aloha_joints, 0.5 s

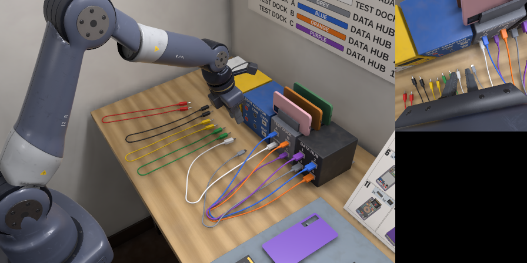R joints 10 45 76 -5 43 15, 621 -108 112, 27 -11 -96, -36 -93 0, 22. Torso joints 488. Camera -18 -600 771, 53 54 -66, 65 -75 -9
[0.167, 0.778, 1.329, -0.092, 0.748, 0.263, 0.20, 0.488]

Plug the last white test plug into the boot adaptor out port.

[0.115, 0.823, 1.396, -0.134, 0.643, 0.367, 0.20, 0.488]
